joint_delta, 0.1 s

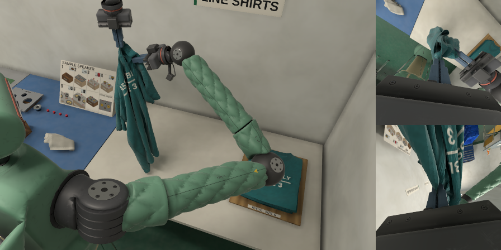R joints 69 48 -47 120 118 -54 -26, 656 -55 1462, 1 95 -32, -100 1 0, 3. L joints 132 27 -101 105 -52 90 94, 624 -16 1539, 0 0 -100, 34 -94 0, 2. Torso joints 847. Base. Camera -169 -562 2059, 66 23 -72, 33 -94 0

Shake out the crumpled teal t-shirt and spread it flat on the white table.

R537506497491505458521497 L488510512505490510433503 B500500500
